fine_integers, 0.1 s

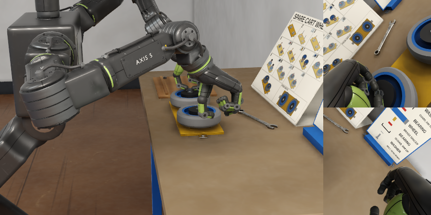R 425 -364 120, 0 0 -100, 96 27 0, 13, tips 18 27 107, 17 67 107, 7 43 74, -10 40 66, -22 39 59. L 426 104 50, 0 0 -100, -96 29 0, 2, tips 18 -34 106, 18 -57 108, 7 -43 66, -10 -40 58, -21 -40 52. Base. Camera 200 -1458 508, 8 95 -31, 100 -9 -2
42478,-36419,11957,-18956,-25009,54,1302,1750,2680,10691,1732,6659,10736,655,4306,7403,-953,4020,6559,-2157,3931,5939,42639,10366,4967,18744,-25162,-16,184,1800,-3351,10627,1839,-5727,10789,674,-4344,6578,-1002,-4045,5790,-2118,-3979,5238,0,0,0

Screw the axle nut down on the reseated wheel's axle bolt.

42499,-36422,11992,-18966,-25015,58,1367,1695,2651,10624,1702,6666,10737,652,4321,7401,-954,4022,6572,-2131,3949,5962,42685,10403,4890,14211,-27971,-42,0,1699,-3852,10424,1947,-5026,10448,673,-4343,6385,-962,-4153,5675,-2108,-4070,5109,-18,6,0
